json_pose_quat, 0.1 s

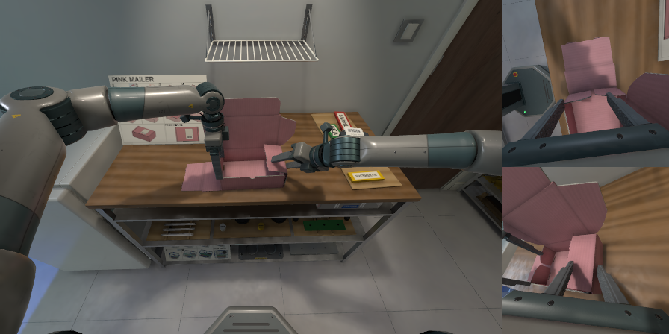R 633 -115 91, 53 49 -69, 5 -84 -55, 58. L 628 114 84, -4 -1 -100, 100 4 -4, 103. Base. Head 0 47. Camera 132 -1 605, 68 0 -73, 0 -100 0
{"right": {"position": [0.633, -0.115, 0.091], "rotation": [0.281, -0.918, 0.056, -0.273], "gripper": 0.058}, "left": {"position": [0.628, 0.114, 0.084], "rotation": [0.012, -0.691, -0.722, 0.015], "gripper": 0.103}, "base": [0.000, 0.000, 0.000], "head": [0.000, 0.820]}

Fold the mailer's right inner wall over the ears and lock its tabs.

{"right": {"position": [0.633, -0.105, 0.067], "rotation": [0.197, -0.940, 0.026, -0.279]}, "left": {"position": [0.628, 0.113, 0.073], "rotation": [0.009, -0.691, -0.723, 0.011]}}
